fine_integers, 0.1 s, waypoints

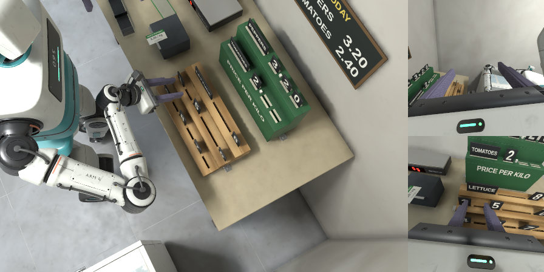R 447 5 112, 74 28 -61, 35 -94 0, 47. L 336 80 516, 30 -93 -20, -87 -36 35, 128. Base. Camera 460 -500 1312, 5 26 -96, 99 -13 2
44654,532,11172,-26394,-4809,-13055,4693,33589,7968,51609,17174,-8222,10781,12800,0,0,0

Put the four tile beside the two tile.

39934,1688,8473,-26118,-4758,-13500,4693,33591,7935,51563,17175,-8220,10786,12800,2,-2,-1
